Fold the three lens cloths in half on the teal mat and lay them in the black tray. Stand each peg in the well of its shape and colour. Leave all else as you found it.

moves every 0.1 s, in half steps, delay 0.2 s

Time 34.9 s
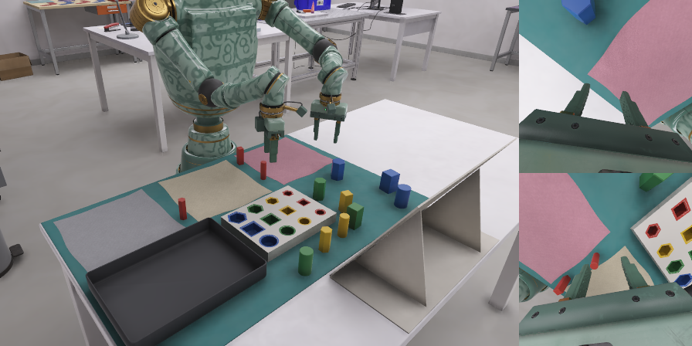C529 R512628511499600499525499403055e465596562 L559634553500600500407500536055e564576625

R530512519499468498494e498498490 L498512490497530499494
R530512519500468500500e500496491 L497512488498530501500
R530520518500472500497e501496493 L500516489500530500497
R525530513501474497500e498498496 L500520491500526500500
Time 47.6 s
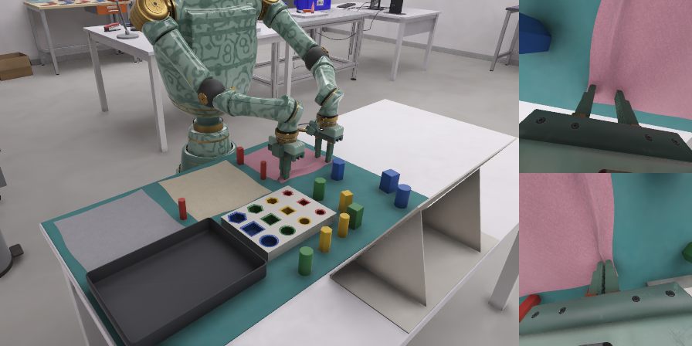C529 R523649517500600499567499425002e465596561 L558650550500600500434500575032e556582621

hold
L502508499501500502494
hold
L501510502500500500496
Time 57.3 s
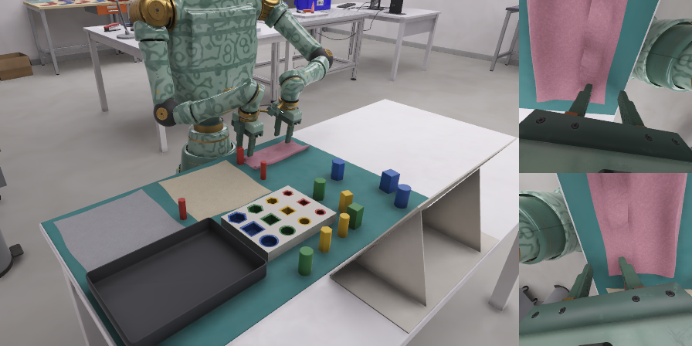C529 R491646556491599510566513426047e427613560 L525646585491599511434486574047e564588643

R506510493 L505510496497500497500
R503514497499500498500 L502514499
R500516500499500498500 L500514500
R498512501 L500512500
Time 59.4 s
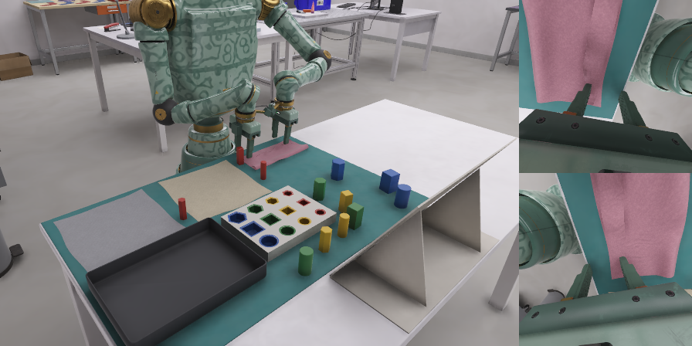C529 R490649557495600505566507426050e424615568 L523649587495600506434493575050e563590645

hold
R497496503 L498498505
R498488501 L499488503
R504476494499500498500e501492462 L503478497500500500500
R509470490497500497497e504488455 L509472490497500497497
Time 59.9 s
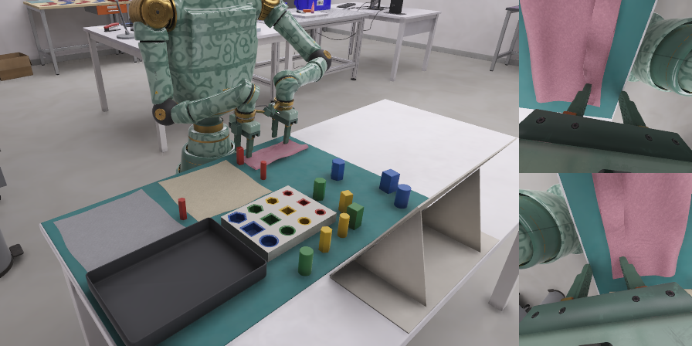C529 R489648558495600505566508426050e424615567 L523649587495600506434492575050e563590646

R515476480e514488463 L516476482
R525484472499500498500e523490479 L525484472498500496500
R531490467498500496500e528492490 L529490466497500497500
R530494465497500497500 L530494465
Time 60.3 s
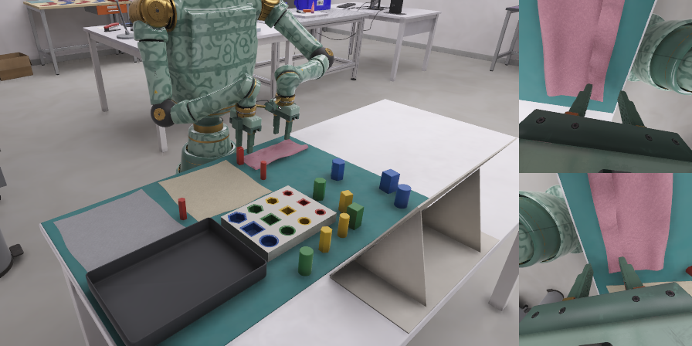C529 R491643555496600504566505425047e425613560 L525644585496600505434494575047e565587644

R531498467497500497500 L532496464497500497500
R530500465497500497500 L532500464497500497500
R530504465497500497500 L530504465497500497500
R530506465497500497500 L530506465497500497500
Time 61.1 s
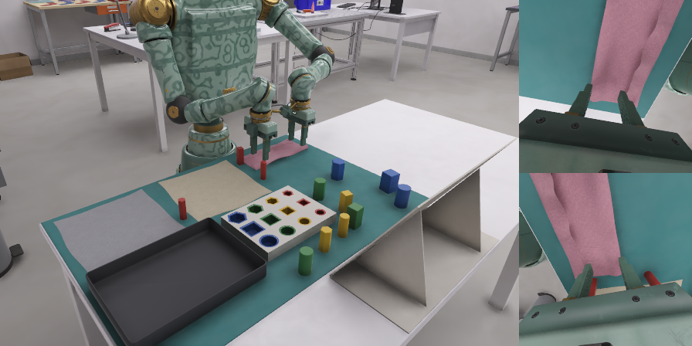C529 R504644541499600500566501425047e439610560 L538644570499600501434499575047e564585637

R499526498 L499526498
R500516500 L500518500
R498508501 L501508502
R498506501
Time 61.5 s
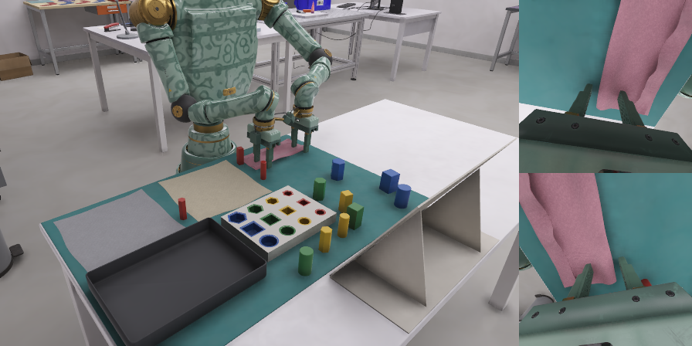C529 R506649538499600500566501425047e441610564 L540650568500600501434499575047e562587636

hold
hold
R498506501499500498495 L501508502499500498495
hold
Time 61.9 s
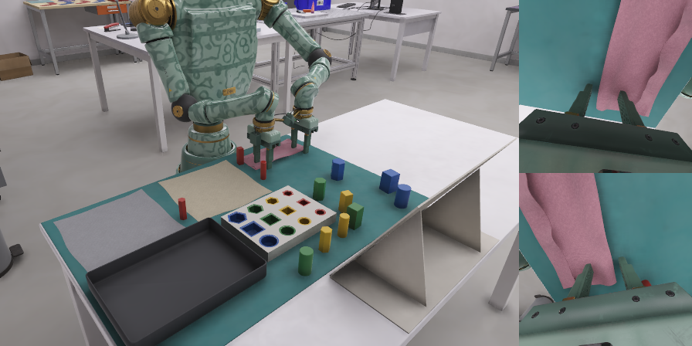C529 R506649538499600500566500425047e441610565 L540650568499600501434499575047e562587636

hold
L502508499
R500506500498500501496 L502508499497500499495
hold
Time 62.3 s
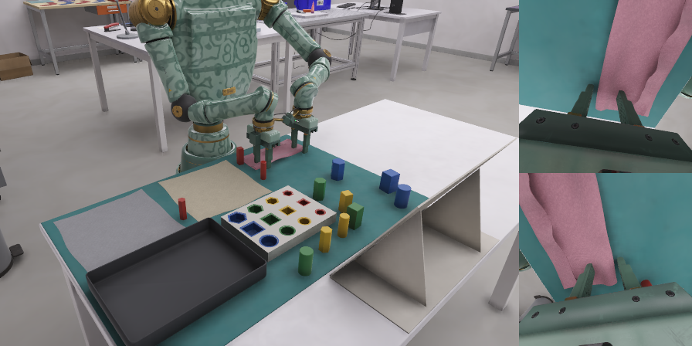C529 R506649539500600500566500425042e441611565 L540650568500600501434499575043e562587636

R501506497499500498495 L502508499499500498496
hold
R499506498500500500494 L502508499497500499495
hold
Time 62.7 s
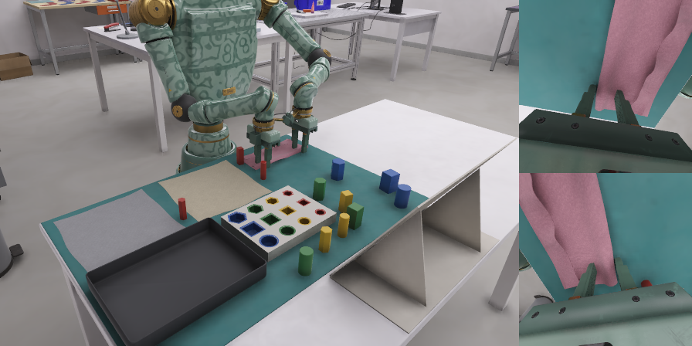C529 R506649539500600500566500425034e441611565 L540650568500600501434499575035e562587636

R499506498497500499496 L503508501499500498494
hold
R499508498500500500495 L504508500499498498495
hold
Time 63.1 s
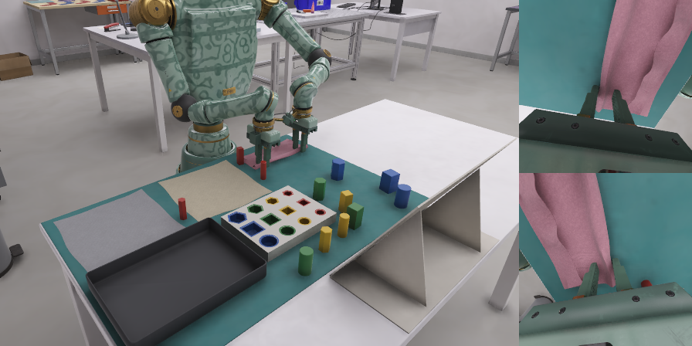C529 R506649539500600500566500425026e441611565 L539650569500600501434499575026e562587636

L503508501498500501500
hold
hold
R499508498497500499495 L503508501499500498495
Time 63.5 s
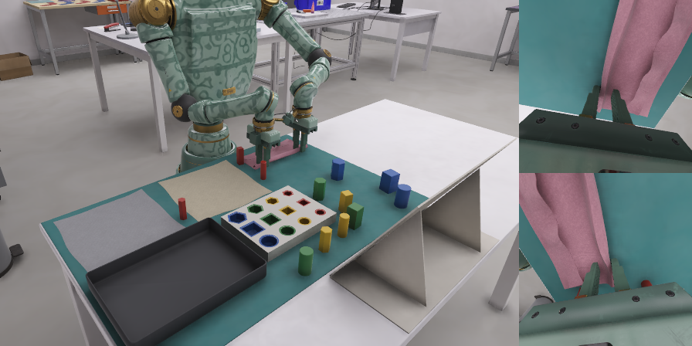C529 R506649539500600500566500425022e441611565 L540650568499600500434499575022e562587636

hold
R497508499500500500494 L502508499500500500494
hold
R497508499500500500494 L503508501500500500493
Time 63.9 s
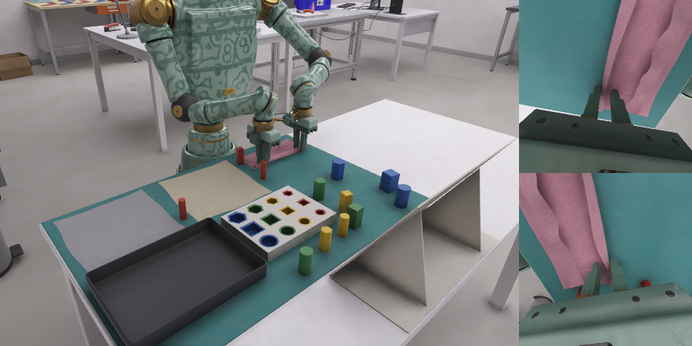C529 R507649538500600499566499425015e441611565 L540650568500600500434500575016e562587636

hold
R498508501501500502494 L501510502500500500495
R498508501499500503494 L501510502502500499495
hold
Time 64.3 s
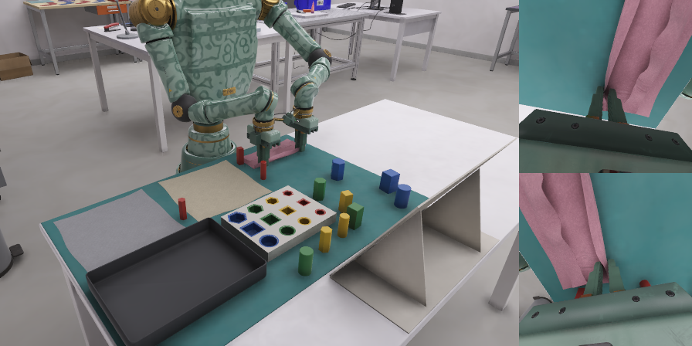C529 R507649538501600500566499425008e441611565 L540650568500600500434500575007e562587636

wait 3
R496510500 L501510502
hold
hold
R496504502 L499502503
R495494502 L498492505
R493480505 L496478506
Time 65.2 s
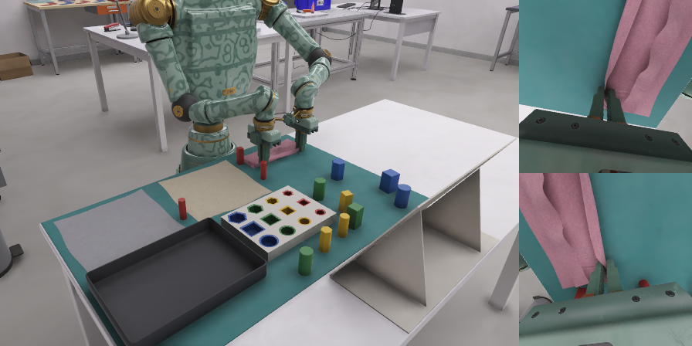C529 R507649538501600499566499425007e441610565 L540650568500600500434499575007e562587636

R492466508 L495464509
R492458508 L493456510e511488504
R492454506500500500495 L492454508
R490454511 L491456510500500500500
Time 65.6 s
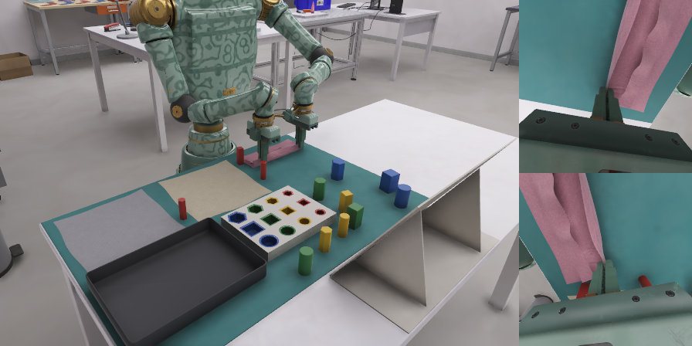C529 R506645539500600499566499425002e440610562 L540645569500600500434500575002e564585636

R489454514e486480443 L489456514
R489454514e485474432 L488456516
R489454514e488466427 L487456515
R487454515e489462431 L489456514
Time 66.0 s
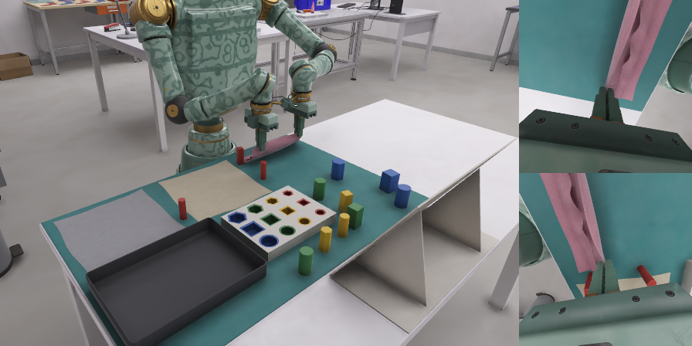C529 R504635541500600498567498425002e438607553 L538636571500600500434500575002e567582637

R487454515e492460438 L489456514
R487458515e496462447 L489458514
R489464514e499466457 L490464513
R491472510e500474470 L493474510
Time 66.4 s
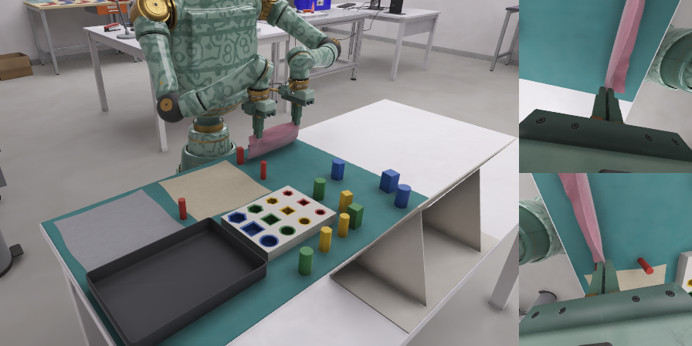C529 R502626544500600498566499425002e436600538 L535626574500600500434500575002e570577637

R493480505e500484480 L496482506
Re500492491 L497490503
R498498501
hold
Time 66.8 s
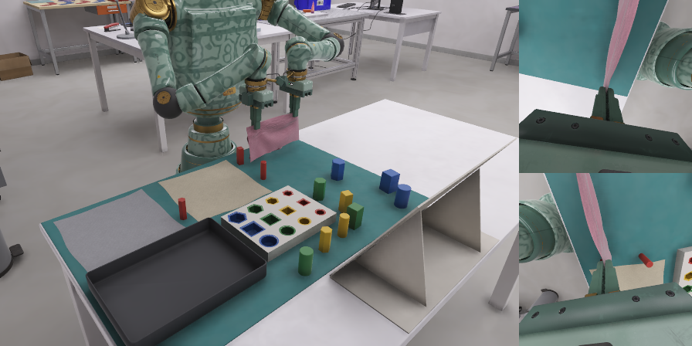C529 R500619546500600499566499425002e436594531 L534620576500600500434500575002e572573636

hold
hold
hold
hold
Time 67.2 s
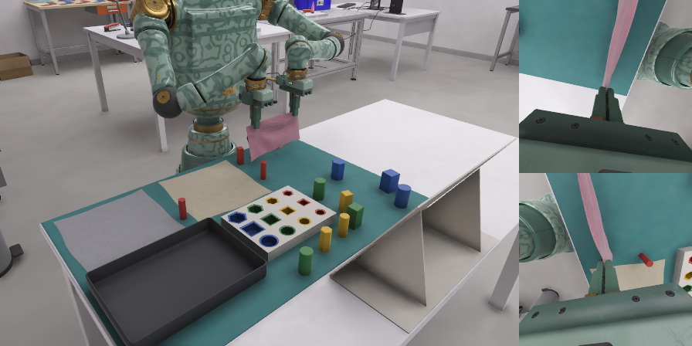C529 R500619546500600499567499425002e436594531 L534620576500600500434500575002e572572636

hold
hold
hold
hold
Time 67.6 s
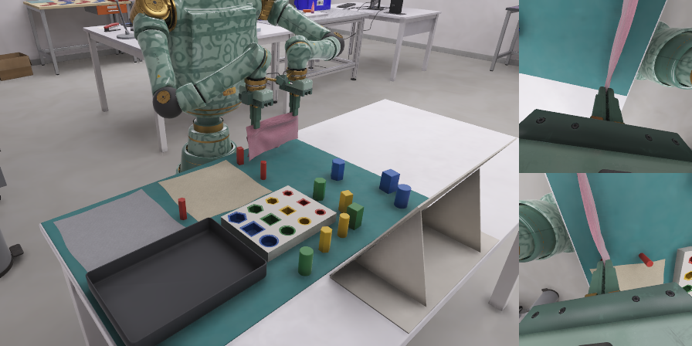C529 R500619546500600499566499425002e436594531 L534620576500600500434500575002e572572636

hold
hold
hold
hold
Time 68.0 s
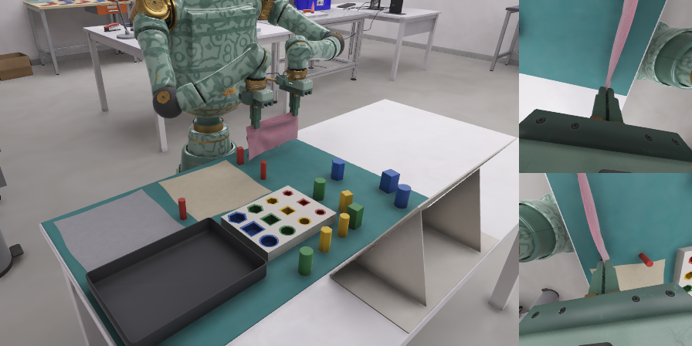C529 R500619546500600499566499425002e436594531 L534620576500600500434500575002e572572636

hold
hold
hold
R501506502 L501506502
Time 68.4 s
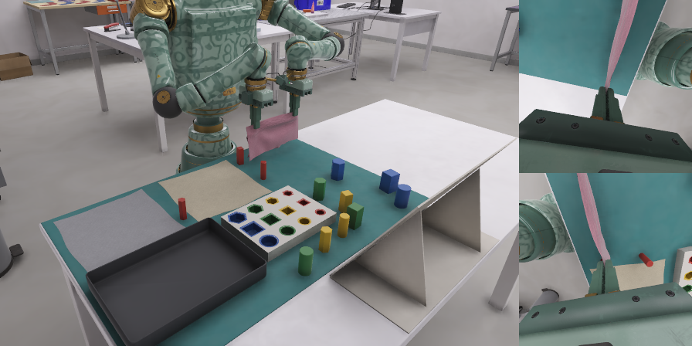C529 R500619546500600499566499425002e436594531 L534620576500600500434500575002e572572636

R503512501 L504514500
R506522499503500501500 L508522499
R509528496 L510528498
R513528490503500501500 L512530493503500503500
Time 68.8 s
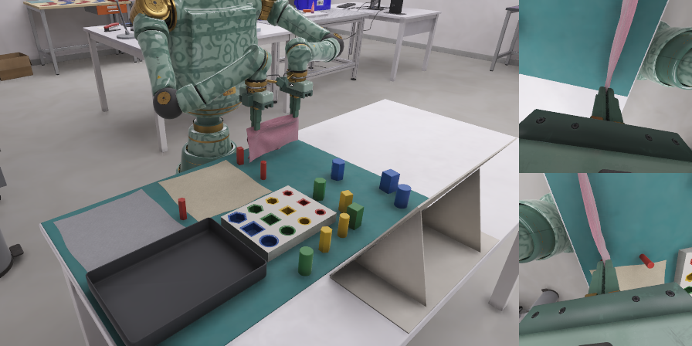C529 R500621546500600499566500425002e436595532 L534622576500600500434500575002e572573637

R517526484503500503500 L518526486506500504500
R519524479504500505500 L520524480506500504500
R518524477504500505500 L521522478504500505500
R519522479504500505500 L520522476504500505500
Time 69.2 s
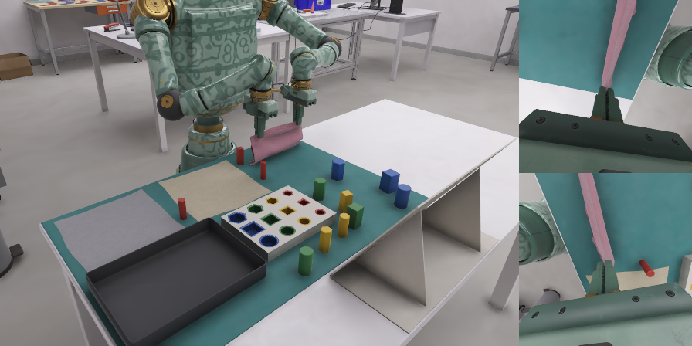C529 R504627543497600503566504425002e437598537 L538628573498600503434496575002e570576637

R519522479504500505500 L521522478504500505500
R520522476504500505500 L521522478506500504500
R520522476506500504500 L521522478506500504500
R520522476506500504500 L518522477504500505500
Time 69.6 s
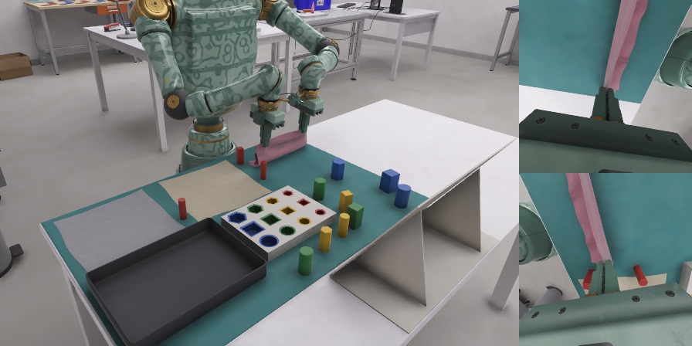C529 R509633538493599507566510426002e443598540 L543634568493599508434489574002e567578632

R519524479504500505500 L519524479504500505500
R519524479504500505500e535496520 L519524479507500506500
R519524479505500507500e539496524 L519524479507500506500
R519524479505500507500e542492525 L519524479506500504500
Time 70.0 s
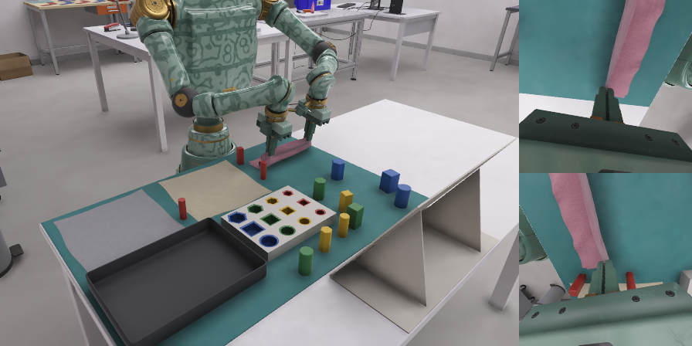C529 R512638534490599511566516426002e448597542 L546638564489599512435484574002e564579629

R519524479504500505500e543486523 L517524479504500505500
R517522479504500505500e542482521 L516522482504500505500
R514520483504500505500e541480519 L514522483504500505500
R510516489503500503500 L511516486503500503500
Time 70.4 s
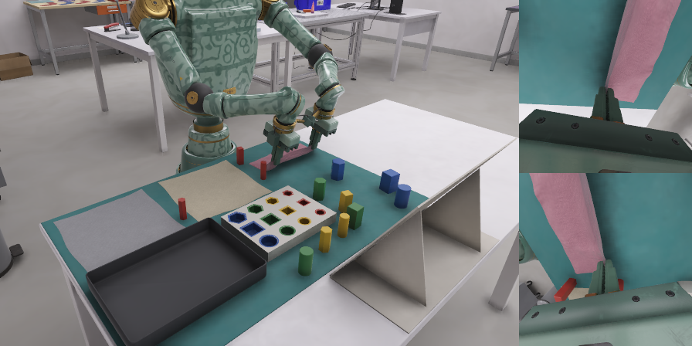C529 R517643529485598516565522427002e456595547 L550644559485597517436477573002e559580622

R508508492501500502500 L508508492
R503504497 L503502497
L500500500
hold
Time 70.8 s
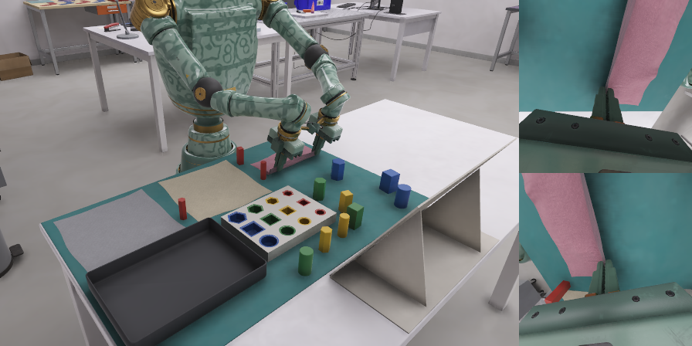C529 R519646527483597519564526428002e463591549 L552647557483597519436474572002e555579617

hold
hold
R501498497498500496510 L501500497499500498505
R504500494495500493513 L504500494496500495513
R506500493490500491500 L508498492490500491500
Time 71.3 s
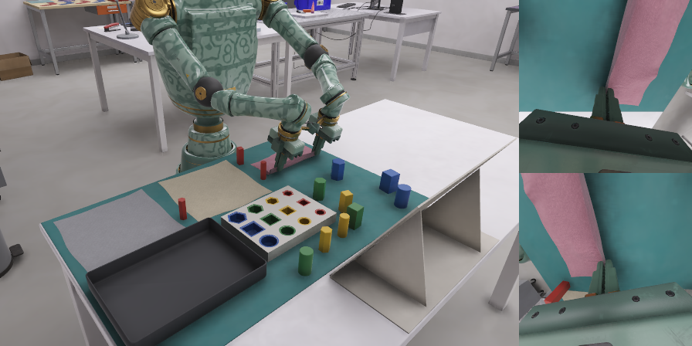C529 R519646527483597519564525427002e463591549 L552647557483597519436474573002e555579617

R508498492487500490512 L509498492486498489511
R510498489486500489500 L509498490485498487500
R510500489485500487509 L510498487485500487510
R510500489485500487500 L510500489486502489500
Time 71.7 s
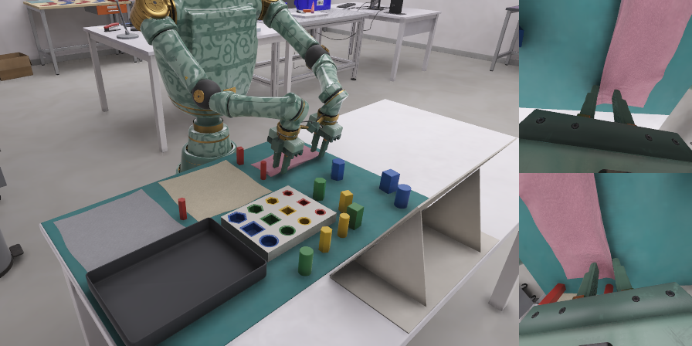C529 R520646525488599512565517426027e461594551 L554647555488598513435483574026e556580619

R509498490486500489504 L509500492487500490504
R508498492490500491500 L506498493490500491500
R503500497493500494500 L504498494493500494500
R501498497
